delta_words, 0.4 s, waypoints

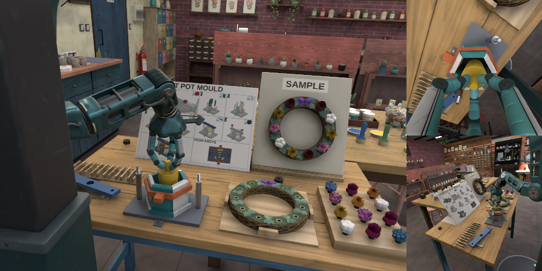R -84 374 728, 0 100 1, -20 1 -98, 15, tips 0 -16 152, 13 8 152, -14 8 153. Base. Camera 520, 1 37 93, 100 -4 0

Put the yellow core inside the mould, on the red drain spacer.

R down 5 tipaway 1 tipleft 1 close 14t500513494i485491491m516488490 B500500500
